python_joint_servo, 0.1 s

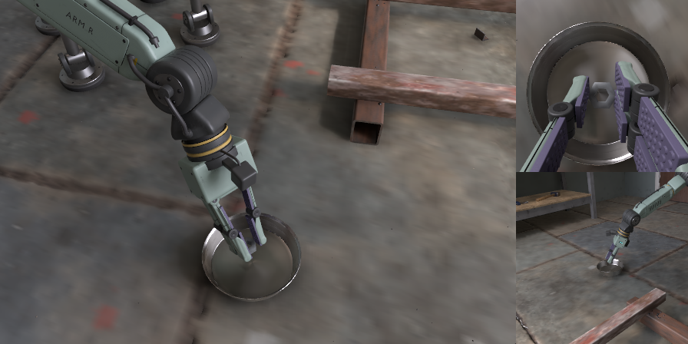R joints -104 -45 62 84 26 -41 -146, 718 -80 81, 47 5 -88, 10 -99 0, 22. Torso joints 315. Camera 1040 -246 653, -56 33 -76, 53 85 -2
arm.servo_j([-1.811, -0.787, 1.082, 1.460, 0.458, -0.713, -2.543])
arm.gripper.move(0.022)
torso.move(0.315)

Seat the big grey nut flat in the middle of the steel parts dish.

arm.servo_j([-1.833, -0.770, 1.086, 1.415, 0.452, -0.686, -2.544])
arm.gripper.move(0.000)
